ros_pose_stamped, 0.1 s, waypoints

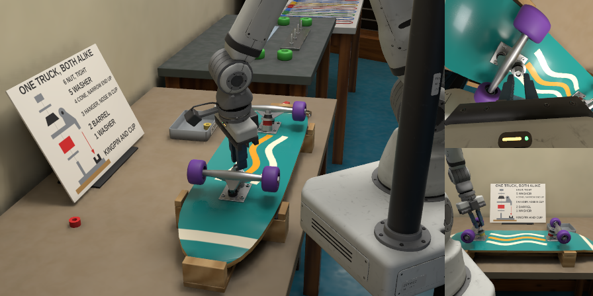R 295 271 966, 20 -16 -97, 98 1 20, 18. Base. Camera -651 718 1489, 83 -36 -43, -41 -91 -3
pose: {position: {x: 0.2952, y: 0.2706, z: 0.9663}, orientation: {x: 0.702, y: 0.700, z: 0.015, w: 0.130}}
gripper: {position: 0.0180}
base: {forward: 0.0000, left: 0.0000, turn_left: 0.000}

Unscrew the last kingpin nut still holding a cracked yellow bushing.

pose: {position: {x: 0.2953, y: 0.2709, z: 0.9570}, orientation: {x: 0.757, y: 0.641, z: 0.023, w: 0.125}}
gripper: {position: 0.0100}
base: {forward: 0.0007, left: 0.0000, turn_left: 0.000}
